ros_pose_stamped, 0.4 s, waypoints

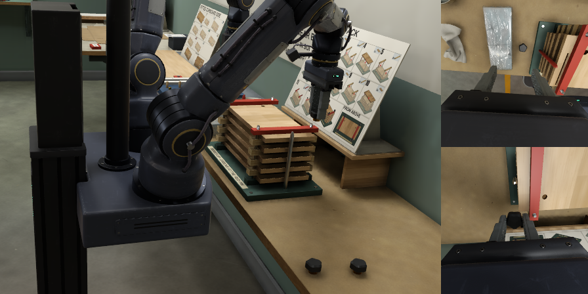R 460 -49 226, 0 0 -100, -2 100 0, 30. L 400 392 227, 0 0 -100, 0 -100 0, 66. Base. Camera -210 -1165 606, 33 87 -36, 94 -32 8
right_pose: {position: {x: 0.4598, y: -0.0493, z: 0.2262}, orientation: {x: -0.011, y: 1.000, z: -0.001, w: 0.001}}
right_gripper: {position: 0.0296}
left_pose: {position: {x: 0.4000, y: 0.3916, z: 0.2271}, orientation: {x: 1.000, y: 0.000, z: 0.000, w: 0.000}}
left_gripper: {position: 0.0660}
base: {forward: 0.0000, left: 0.0000, turn_left: 0.000}

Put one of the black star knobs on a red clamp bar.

right_pose: {position: {x: 0.4730, y: -0.0069, z: 0.2124}, orientation: {x: -0.011, y: 1.000, z: -0.001, w: 0.001}}
right_gripper: {position: 0.0000}
left_pose: {position: {x: 0.4003, y: 0.3920, z: 0.2268}, orientation: {x: 1.000, y: -0.004, z: 0.000, w: -0.001}}
base: {forward: 0.0001, left: -0.0002, turn_left: 0.000}
